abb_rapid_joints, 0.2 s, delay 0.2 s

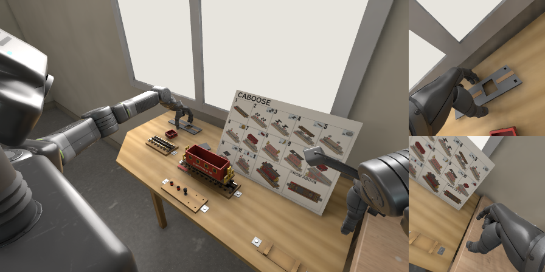R joints 117 77 -96 121 77 -76 46, 445 -326 197, 0 0 -100, 100 0 0, 41, tips 15 8 124, 15 85 125, 7 43 74, -10 40 66, -22 39 60. L joints 79 36 -66 34 76 -52 -8, 702 427 19, 0 0 -100, -100 3 0, 70, tips 15 -4 125, 24 -90 126, 6 -89 125, -10 -40 66, -21 -40 60. Torso joints 262. Base. Camera 57 -278 586, 62 54 -56, 64 -77 -3
T_ROB_R: MoveAbsJ [117.3,76.6,-95.8,120.8,77.3,-75.6,46.0], vmax, fine, tool0;
T_ROB_R: g_MoveTo 41.0;
T_ROB_R: Set_thumb [15.3,8.3,124.0];
T_ROB_R: Set_index [14.8,85.2,125.3];
T_ROB_R: Set_middle [6.6,43.3,73.7];
T_ROB_R: Set_ring [-10.1,40.3,66.1];
T_ROB_R: Set_little [-21.6,39.2,59.6];
T_ROB_L: MoveAbsJ [79.2,36.3,-65.8,33.8,75.8,-51.8,-8.3], vmax, fine, tool0;
T_ROB_L: g_MoveTo 70.2;
T_ROB_L: Set_thumb [15.0,-4.0,124.8];
T_ROB_L: Set_index [24.1,-89.7,125.7];
T_ROB_L: Set_middle [6.1,-88.7,125.2];
T_ROB_L: Set_ring [-10.0,-40.3,66.0];
T_ROB_L: Set_little [-21.4,-39.5,59.6];
Set_torso [262.4];
Set_base [0.0,0.0,0.0];

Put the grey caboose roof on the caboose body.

T_ROB_R: g_MoveTo 41.3;
T_ROB_R: Set_thumb [14.4,8.2,124.0];
T_ROB_R: Set_index [14.8,85.4,125.3];
T_ROB_R: Set_middle [6.6,43.3,73.8];
T_ROB_R: Set_ring [-10.2,40.4,65.4];
T_ROB_R: Set_little [-21.3,39.2,59.0];
T_ROB_L: MoveAbsJ [78.7,36.2,-65.7,33.7,75.8,-51.4,-8.5], vmax, fine, tool0;
T_ROB_L: g_MoveTo 58.8;
T_ROB_L: Set_thumb [15.1,-8.1,124.8];
T_ROB_L: Set_index [24.0,-83.8,125.7];
T_ROB_L: Set_middle [6.1,-80.3,125.2];
T_ROB_L: Set_ring [-10.0,-40.2,65.3];
T_ROB_L: Set_little [-21.2,-39.5,59.8];
